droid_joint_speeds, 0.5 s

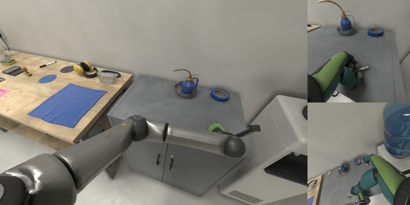R joints 71 53 -23 100 79 -91 88, 573 -273 421, 21 81 -55, 86 -42 -30, 96, tips 15 -12 123, 21 106 124, 4 106 125, -13 107 122, -28 104 102. L joints 61 -4 -88 80 13 -89 135, 563 -168 5, 35 -39 -85, -77 -64 -2, 4, tips 18 -33 106, 18 -60 109, 6 -43 73, -10 -40 66, -21 -39 59. Camera 127 28 556, 68 25 -69, 34 -94 0

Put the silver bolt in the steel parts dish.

[0.00, 0.00, 0.00, 0.00, 0.00, 0.00, 0.00, 0.00, 0.000, 0.000, 0.000, 0.000, 0.000, 0.000, 0.000, 0.000, 0.000, 0.000, 0.000, 0.000, 0.000, 0.000, 0.000, 0.00, 0.00, 0.00, 0.00, 0.00, 0.00, 0.00, 1.00, -0.001, -0.012, 0.001, 0.000, 0.000, 0.000, 0.000, 0.000, 0.000, 0.000, 0.000, 0.000, 0.000, 0.000, 0.000]
